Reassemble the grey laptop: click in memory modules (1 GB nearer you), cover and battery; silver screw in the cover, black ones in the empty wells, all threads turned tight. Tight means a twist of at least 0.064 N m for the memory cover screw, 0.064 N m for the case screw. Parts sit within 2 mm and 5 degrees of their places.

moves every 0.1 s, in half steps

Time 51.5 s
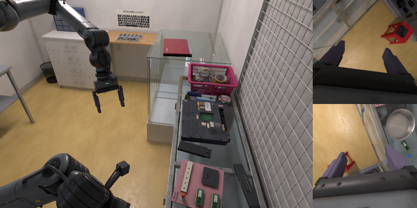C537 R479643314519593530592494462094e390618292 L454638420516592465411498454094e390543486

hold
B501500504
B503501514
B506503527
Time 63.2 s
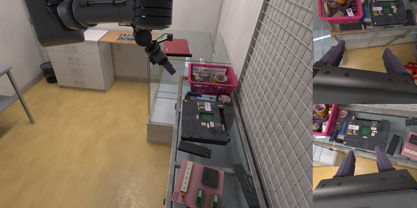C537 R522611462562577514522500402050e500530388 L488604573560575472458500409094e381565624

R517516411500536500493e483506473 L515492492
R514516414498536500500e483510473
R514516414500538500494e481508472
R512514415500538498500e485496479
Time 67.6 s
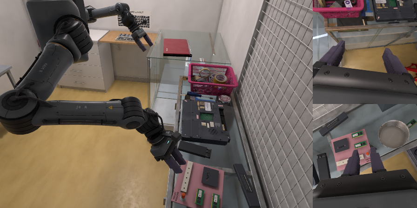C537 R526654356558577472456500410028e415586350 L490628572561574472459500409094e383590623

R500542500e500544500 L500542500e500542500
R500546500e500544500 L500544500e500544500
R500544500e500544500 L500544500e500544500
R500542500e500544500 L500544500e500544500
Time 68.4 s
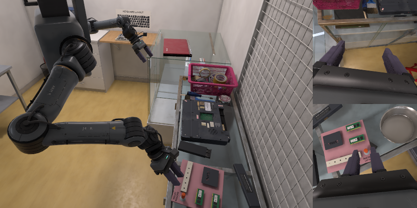C537 R526672356558577472456500410028e415606350 L490647572561574472459500409094e383610623

R500540500e500544500 L500538500e500542500
R500532500e500542500 L500530500e502538501
R500520500e500532500 L500522500e502528501
R500510500e500516500 Le502514500
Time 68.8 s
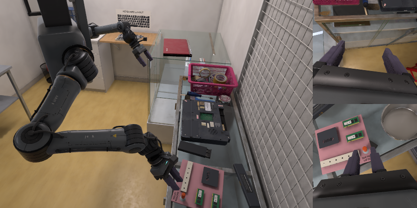C537 R526681356558577472456500410028e415615350 L490655572561574472459500409094e383618623

hold
L500502500
L500504500
hold
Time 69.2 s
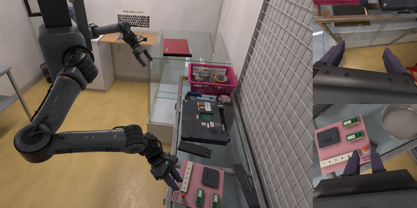C537 R526681356558577472456500410028e415615350 L490655573561574472459500409094e383619623

hold
R508518498
R519546493498500500500
R526558489e531510499
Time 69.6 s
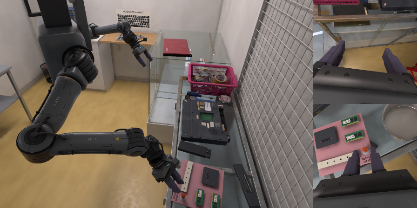C537 R528686355558577472456500410028e417615349 L490655572561574472459500409094e383619623

R526554489e531512501
R522542490e527508500
R518528491
R511516495
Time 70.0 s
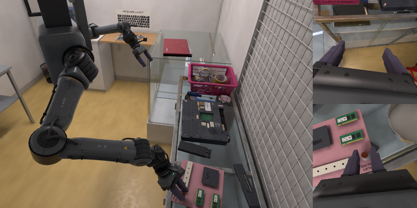C537 R534695353557577471456499410028e424617349 L490656572561574472459500409094e383619623

R506506499
hold
hold
R498500499500500500472
hold
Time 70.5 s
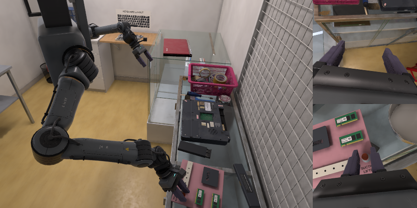C537 R534696353558577471456500410028e424617349 L490655573561574472459500409094e383619623

R500500500
hold
hold
hold
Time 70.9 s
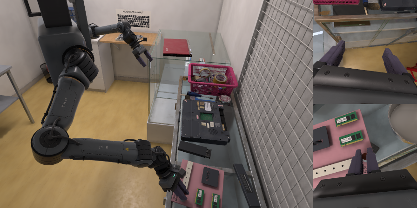C537 R534696353558577471456500410014e425617349 L490655573561574472459500409094e383619623

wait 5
R500502498
hold
hold
R500500500489502505500
R500498502476502512500
R501498506471500515500
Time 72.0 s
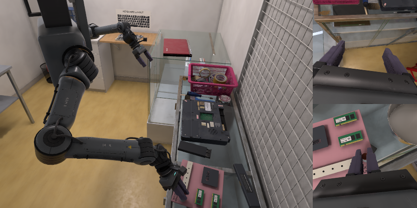C537 R534696353554576465455491411014e429615349 L490656573561574472459500409094e383619623

R503498505473498515500e551492500
R502498501482498509500
R502496501496500501500
R503482497513500495500
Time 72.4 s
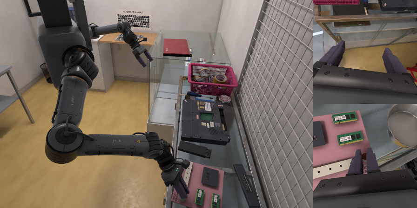C537 R535695353550574455457476413014e435614349 L490655573561574472459500409094e383619623

R510464491524500488500
R522460488528496487500
R539466492524492488500e484510502
R565476498515484492500e527502502
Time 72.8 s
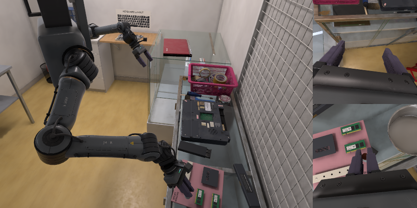C537 R540688351558577471458497409014e428616349 L490656572561574472459500409094e383619623

R583488502505480497500e560490500
R558494502500486500500
hold
R496502501
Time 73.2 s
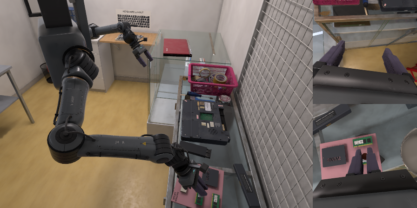C537 R552686352561577479468500405014e437614349 L491655572561574472459500409094e383619623

hold
hold
hold
R533506492500498500500
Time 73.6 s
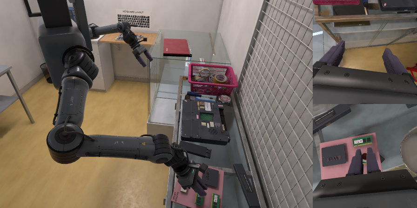C537 R551686352561577479468500405014e437614349 L490655572561574472459500409094e383619623

R568510485
R576510483e587452510
R560516485e584446515
R531526492e557462513
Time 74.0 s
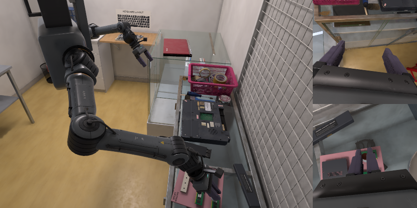C537 R566689349561577480468500405014e455605351 L490655572561574472459500409094e383619623

R510528500e535478510
R498524500e515486504
R498518499e511492503
hold
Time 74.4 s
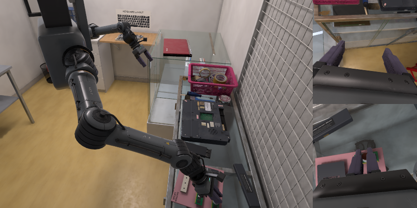C537 R567693349561576479468500405014e460602353 L490655572561574472459500409094e383619623

hold
R496498501
R496484501e495496497
R500472500e493488496
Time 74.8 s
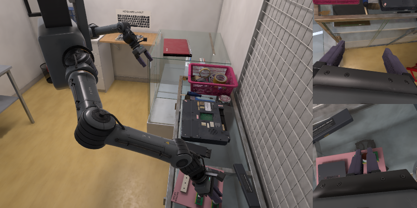C537 R567692349561577480468500405014e459601353 L490656573561574472459500409094e383619623

R501472498e491494496
R502482500
hold
hold
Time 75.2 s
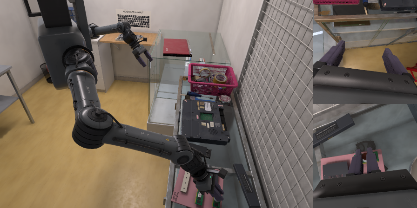C537 R567688349561577479468500405014e458600352 L490655573561574472459500409094e383619623

hold
R504494542500498500500
R509486586500496500500
R513484604500496500500
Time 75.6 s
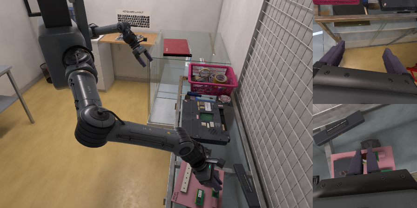C537 R568686361561576481470500405014e459600353 L490655573561574472459500409094e383619623

R513484602500496500500
R510484600500496500500
R510486600500496500500
R512490600500496500500
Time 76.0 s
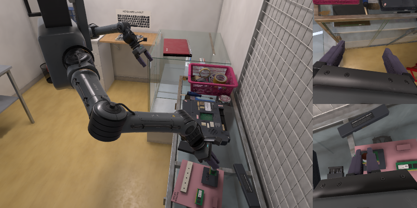C537 R570683381562576482473500404014e468598357 L490656572561574472459500409094e383619623

R512492600500496500500
R510494600500496500500
R510496600500494500500e560484545
R513500602
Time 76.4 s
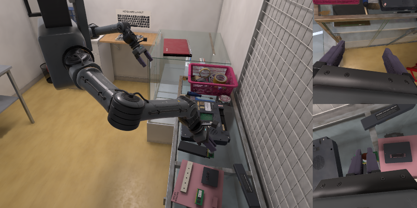C537 R573682406563576485477500403014e480596365 L490656573561574472459500409094e383619623

R515498601500496500500
R510504600500494502500
R510504600500494502500
R510506600500496500500
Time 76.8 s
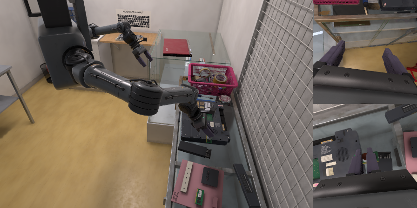C537 R575682429563577487480500402014e494593379 L490656572561574472459500409094e383619623

R511506602500496500500
R510506600500496500500
R510508600500496500500e543500584
R512508600500494500500e541500585
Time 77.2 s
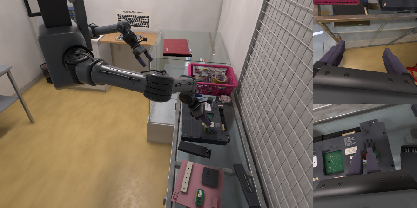C537 R577684449563577489483500401014e505593397 L490655572561574472459500409094e383619623

R512506600e534506587
R510506600500496500500e529512586
R509506595500496500500e522512581
R506506556e510506551
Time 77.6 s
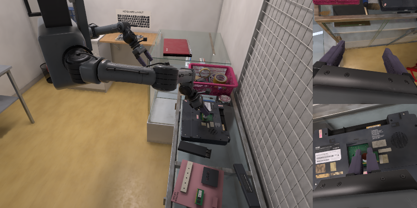C537 R579685473564577491486500401014e511595416 L490655573561574472459500409094e383619623

R502502516500498500500
hold
hold
hold
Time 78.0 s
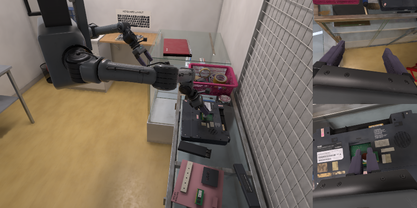C537 R579685473564577491487500401014e511596418 L490656572561574472459500409094e383618623

hold
hold
R497508513500502500500
R492516525
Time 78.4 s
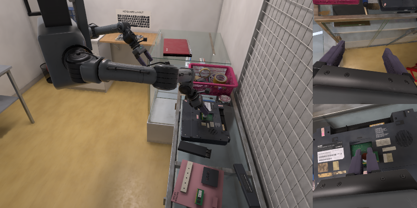C537 R579687475564577491486500401014e511596419 L490656572561574472459500409094e383618623

R493518520
R498514507
R500514500
R500518500
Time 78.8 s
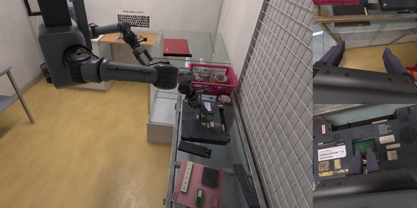C537 R579688477564576490486498401014e512598422 L490655572561574472459500409094e383618623

R498518499
hold
R498518499504500501500
hold
hold
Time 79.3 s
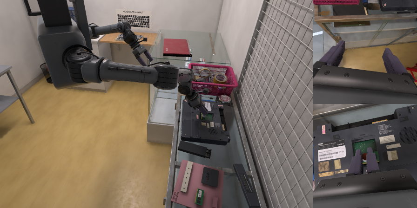C537 R579688477564576490486499401014e512598422 L491656572561574472459500409094e383618623

R498508499
R498500499
R498492499
R500486498
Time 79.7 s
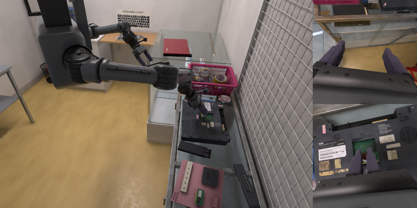C537 R578688476564576491486500401014e512597421 L490656573561574472459500409094e383618623

R502488500
hold
hold
hold
